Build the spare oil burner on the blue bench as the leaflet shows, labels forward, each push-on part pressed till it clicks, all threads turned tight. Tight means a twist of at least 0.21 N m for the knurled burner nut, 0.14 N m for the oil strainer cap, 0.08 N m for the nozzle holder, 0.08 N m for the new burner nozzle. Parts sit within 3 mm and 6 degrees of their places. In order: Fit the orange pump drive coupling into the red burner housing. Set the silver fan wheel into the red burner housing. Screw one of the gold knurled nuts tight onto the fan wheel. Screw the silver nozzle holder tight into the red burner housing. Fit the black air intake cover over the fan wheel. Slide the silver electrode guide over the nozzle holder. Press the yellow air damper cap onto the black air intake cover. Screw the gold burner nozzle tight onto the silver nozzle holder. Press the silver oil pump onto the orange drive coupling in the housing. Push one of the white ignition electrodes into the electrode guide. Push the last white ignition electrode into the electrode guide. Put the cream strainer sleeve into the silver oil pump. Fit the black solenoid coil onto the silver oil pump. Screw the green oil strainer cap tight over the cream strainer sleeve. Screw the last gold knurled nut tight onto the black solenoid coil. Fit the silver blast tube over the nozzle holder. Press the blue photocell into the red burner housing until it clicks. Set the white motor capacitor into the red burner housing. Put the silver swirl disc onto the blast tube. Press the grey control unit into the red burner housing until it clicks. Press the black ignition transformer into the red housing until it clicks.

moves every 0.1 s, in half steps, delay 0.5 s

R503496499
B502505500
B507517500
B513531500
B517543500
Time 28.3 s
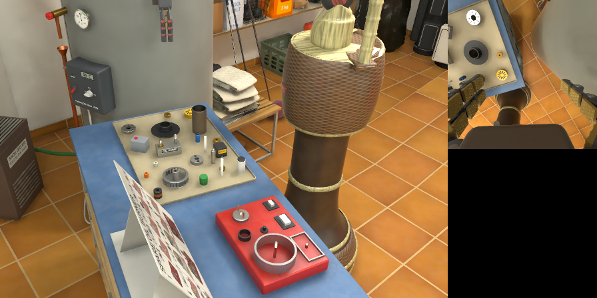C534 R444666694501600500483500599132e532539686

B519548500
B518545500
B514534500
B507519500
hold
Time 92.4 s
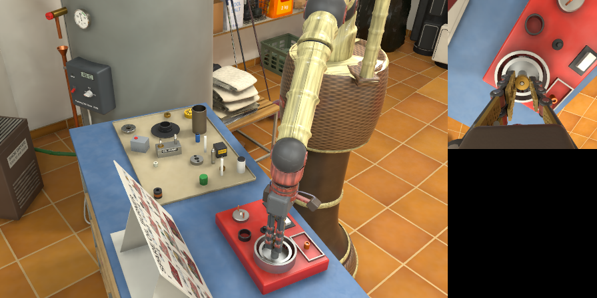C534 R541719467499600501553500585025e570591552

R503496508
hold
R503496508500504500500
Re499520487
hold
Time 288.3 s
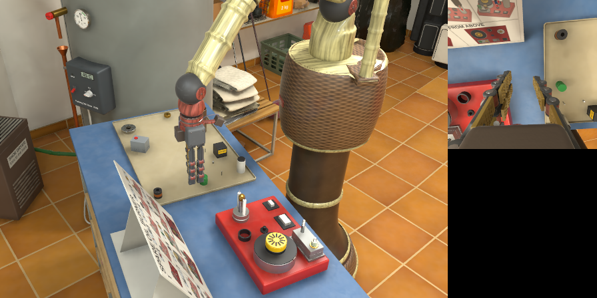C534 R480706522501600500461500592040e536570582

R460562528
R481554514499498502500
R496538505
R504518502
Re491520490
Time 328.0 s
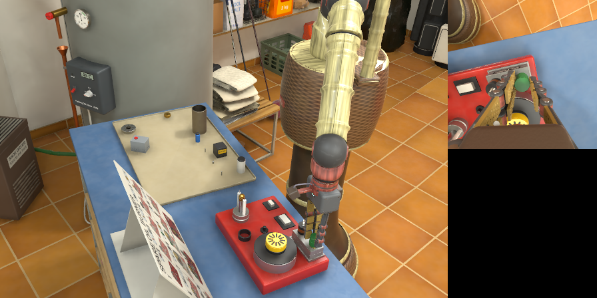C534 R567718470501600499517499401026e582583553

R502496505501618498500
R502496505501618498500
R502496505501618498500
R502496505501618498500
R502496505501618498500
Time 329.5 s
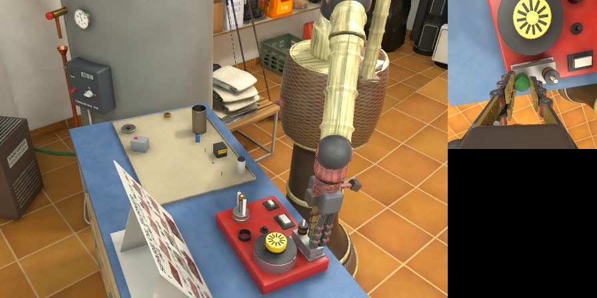C534 R567718470498600501480498598026e584583552

R503496503500618500500
R503496503500618500500
R503496503499594502500
R503496503499550502500
hold
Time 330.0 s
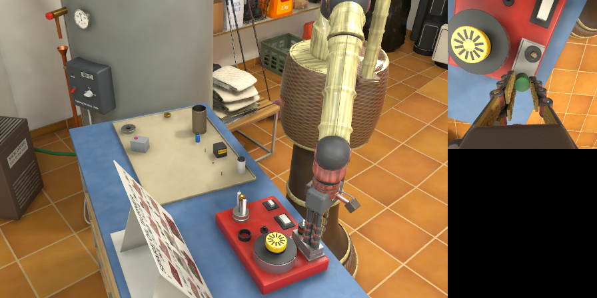C534 R567718470500600502574498567026e583584552

hold
hold
R503496503500498500510
R503496503500498500509
hold
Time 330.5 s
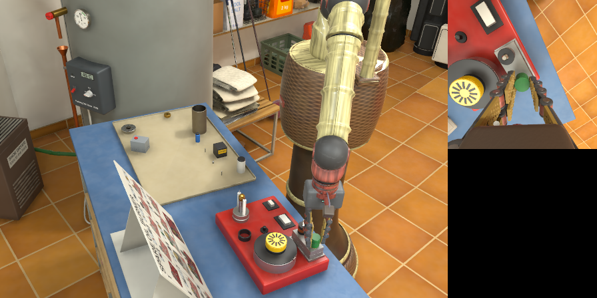C534 R567718470501600502600499500026e583584552

hold
hold
hold
R499496502499476502500
R501496503499432502500
R503494503500398500500
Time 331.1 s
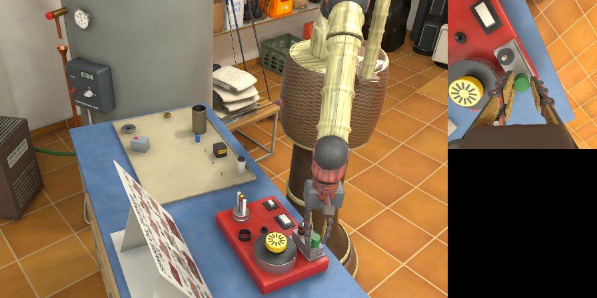C534 R567718470502600502600498500033e583584552

R503494503500384500500
R501496503500384500500
R503496503500384500500
R503496503500384500500
R501494503500382500500
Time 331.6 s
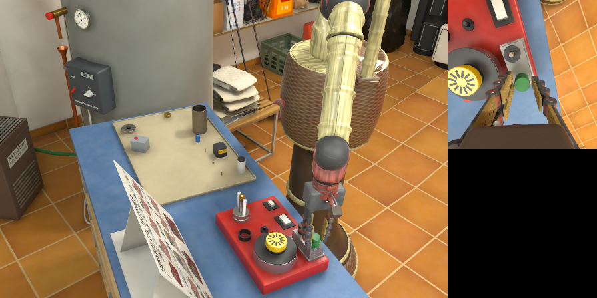C534 R567718470500600502595499530035e583584552

R500496504500382500500
R500496504500384500500
R500496504500384500500
R500496504500384500500
R501496503500382500500
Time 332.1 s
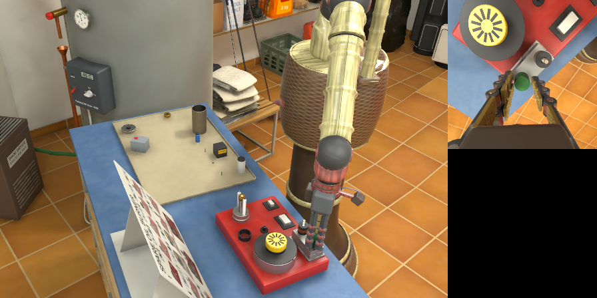C534 R567718470499600502524499597035e584584552

R501496503500382500500
R501496503500384500500
R501496503500384500500
R501496503498384499500
R502494501498384499500
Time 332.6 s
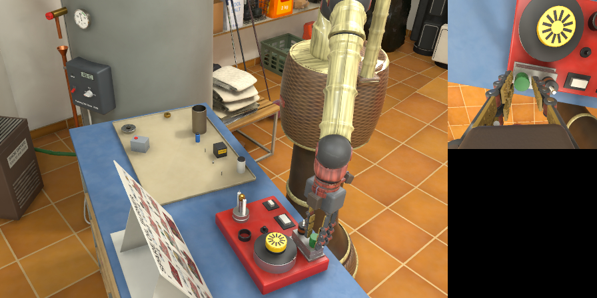C534 R567718471499600500429499571035e584583552

R501496503500384500500
R502496501499382502500
R501496503499382502500
R503494503500382500500
R503496503500384500500
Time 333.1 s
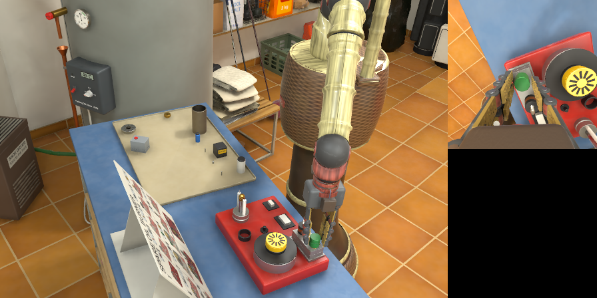C534 R567718471500600499403500476035e583582553

R501496503500384500500
R501496503500384500500
R502496501498384499500
R503498503498384499500
R503496503500382500500
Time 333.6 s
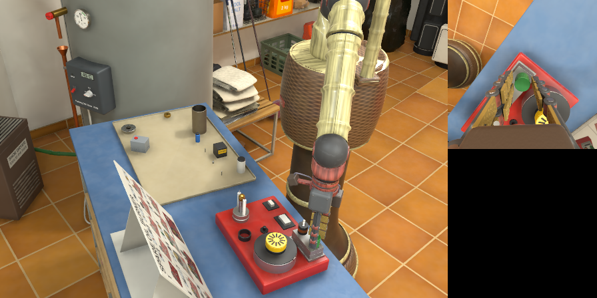C534 R567718470501600499471500404035e583582553

R503496503499406502500
R503496503499452502500
R503496503500486500500
Re497508488
R501496503500500500481
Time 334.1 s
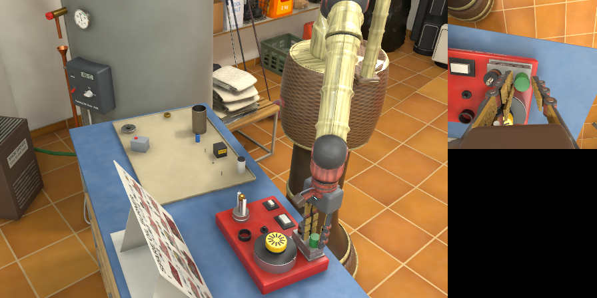C534 R567718470502600500567499426035e582583552

hold
hold
hold
hold
hold
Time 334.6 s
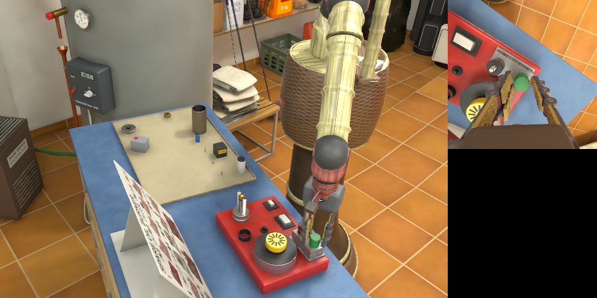C534 R567718470502600501587499451035e583584552

hold
hold
hold
hold
R501494503498526499500
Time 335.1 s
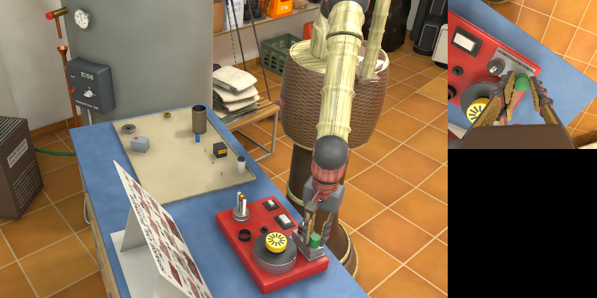C534 R567718470501600501587499451026e583583552

R501494503498570499500
R501496503498604499500
R501496503498616499500
R501496503500616500500
R501496503500616500500
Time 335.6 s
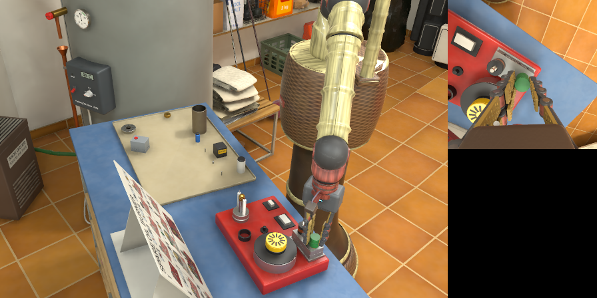C534 R567718470501600501587500450025e583583552

R501496503498618499500
R501496503498618499500
R501496503500618500500
R501496503500618500500
R500496504500618500500
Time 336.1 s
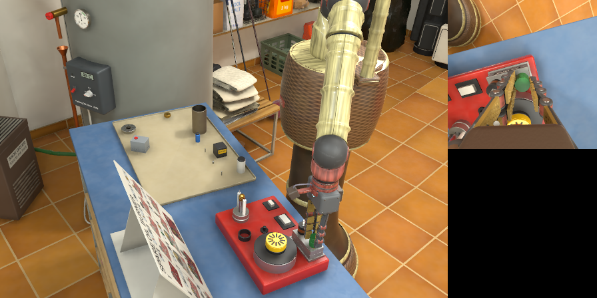C534 R567718470501600500513500401025e582583552

R500496504499616502500
R502496505500616500500
R502496505500618500500
R502496505500618500500
R502496505500618500500
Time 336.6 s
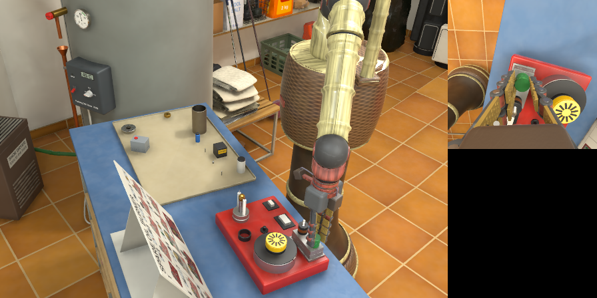C534 R567718470500600499421500438025e583582552

R502496505500618500500
R502496505502616501500
R502496505502616501500
R502496505500618500500
R503496503500618500500
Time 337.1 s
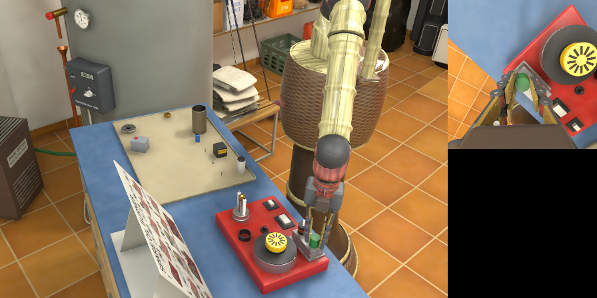C534 R567719470499600499407500536025e583582552

R503496503500618500500
R503496503501616498500
R503496503501618498500
R503496503501610498500
R503496503503598499500
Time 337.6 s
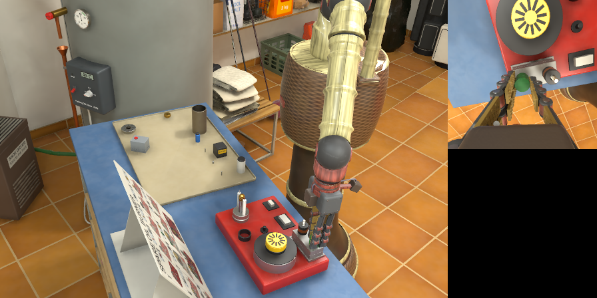C534 R567719470499600500483499599025e583583552

R503496503500578500500
R503496503497556501500
R502496505497534501500
hold
hold
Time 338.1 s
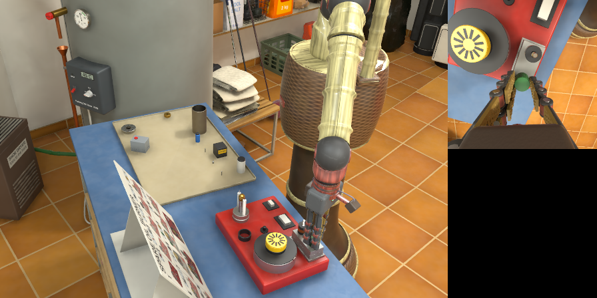C534 R567719470500600503572498569026e583584552

hold
R502496505502504501510
hold
hold
hold
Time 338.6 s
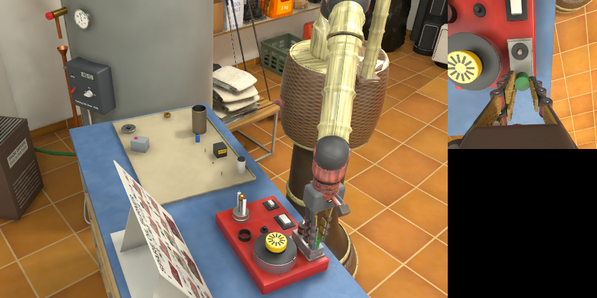C534 R567719470501600501591499542025e583583552

hold
hold
hold
hold
hold
hold
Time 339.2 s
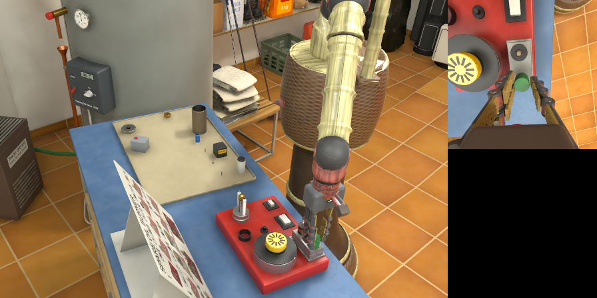C534 R567719471500600501591499541034e583583552

R502476505
R500454504
R497434507500498500500
R492430518500494500500
R477434544500488500500
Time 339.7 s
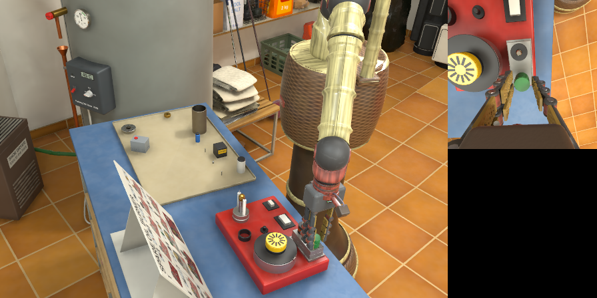C534 R567719470500600502591499541035e583584552

R459444570500480500505
R448460591500472500500
R444470596500466500500
R445480598500464500500
R445484594502462501500
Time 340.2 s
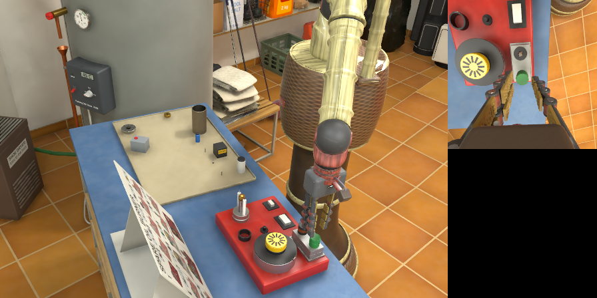C534 R566706472500600501590499543035e583575555

R447488595502460501500
R447490595502460501500
R447492595500460500500
R445492594500460500500
R445494594502460501500
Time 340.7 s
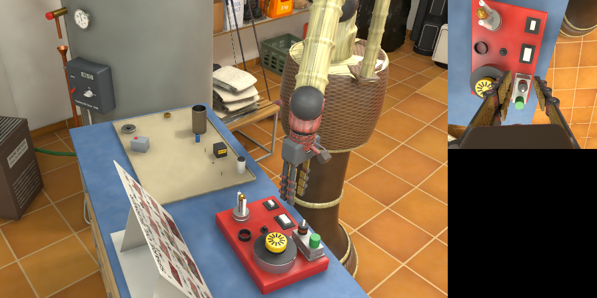C534 R552699495500600500576500565040e576558568

R446496596502460501500
R447498595502460501500
R447498595502460501500
R447498595501460503500
R445498594499462502500
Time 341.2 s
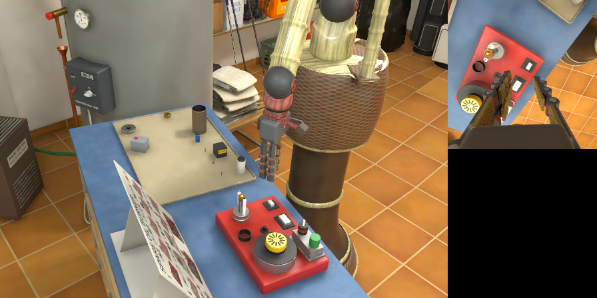C534 R537697518501600500548500588040e568549580

R446500596502462501500
R446502596502460501500
R445502594502460501500
R445502594501460503500
R447502595501460503500
